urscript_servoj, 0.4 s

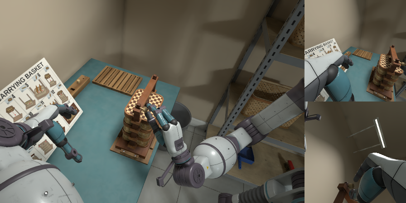R joints 21 12 -53 107 -117 -81 79, 557 -30 273, 82 -57 7, -3 8 100, 12, tips 21 36 153, 23 81 155, 9 55 90. L joints 75 39 -57 74 110 -75 -17, 743 134 255, -47 -35 -81, -61 80 0, 119, tips 21 26 145, 30 -142 146, 5 -143 148. Torso joints 541. Base. Camera 487 456 795, 10 -71 -69, -95 -28 15
servoj([0.3594, 0.2161, -0.9182, 1.8731, -2.0363, -1.4120, 1.3723]) # right
rq_move(229) # right
set_thumb([0.021, 0.036, 0.153]) # right
set_index([0.023, 0.081, 0.155]) # right
set_middle([0.009, 0.055, 0.090]) # right
servoj([1.3112, 0.6749, -1.0029, 1.2834, 1.9228, -1.3031, -0.2920]) # left
rq_move(0) # left
set_thumb([0.021, 0.026, 0.145]) # left
set_index([0.030, -0.142, 0.146]) # left
set_middle([0.005, -0.143, 0.148]) # left
set_torso([0.541])
set_base([0.000, 0.000, 0.0000])

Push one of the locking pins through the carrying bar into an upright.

servoj([0.3307, 0.2170, -0.9423, 1.8464, -2.0701, -1.4524, 1.4009]) # right
rq_move(232) # right
set_thumb([0.022, 0.036, 0.153]) # right
set_index([0.023, 0.080, 0.155]) # right
set_middle([0.009, 0.054, 0.092]) # right
servoj([1.3114, 0.6744, -1.0030, 1.2822, 1.9228, -1.3035, -0.2925]) # left
set_thumb([0.022, 0.026, 0.145]) # left
set_middle([0.006, -0.142, 0.148]) # left
set_base([0.000, 0.000, 0.0002])
